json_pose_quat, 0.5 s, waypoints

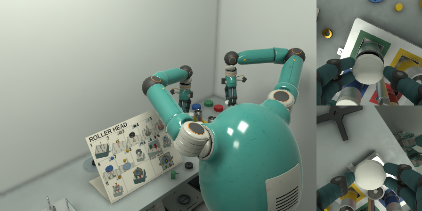R 373 -267 212, -3 0 -100, -91 42 3, 40, tips 0 -28 145, 12 28 147, -12 29 147. L 482 -57 155, 0 0 -100, 52 -85 0, 39, tips 0 28 145, 12 -28 146, -12 -28 146. Base. Camera -728 807 979, 77 -44 -46, -52 -86 -4
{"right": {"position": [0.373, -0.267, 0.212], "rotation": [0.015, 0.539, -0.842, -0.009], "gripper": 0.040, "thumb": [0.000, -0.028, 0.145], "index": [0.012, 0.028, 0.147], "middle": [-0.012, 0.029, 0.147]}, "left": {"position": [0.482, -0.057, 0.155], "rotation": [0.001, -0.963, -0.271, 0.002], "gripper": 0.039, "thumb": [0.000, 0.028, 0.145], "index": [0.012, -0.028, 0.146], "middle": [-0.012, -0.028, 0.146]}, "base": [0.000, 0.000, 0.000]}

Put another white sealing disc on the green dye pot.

{"right": {"gripper": 0.024, "thumb": [0.000, -0.018, 0.142], "index": [0.012, 0.021, 0.145], "middle": [-0.012, 0.020, 0.145]}, "left": {"position": [0.484, -0.058, 0.137], "rotation": [0.005, -0.963, -0.270, 0.001], "gripper": 0.024, "thumb": [0.000, 0.017, 0.142], "index": [0.012, -0.020, 0.144], "middle": [-0.012, -0.019, 0.144]}}
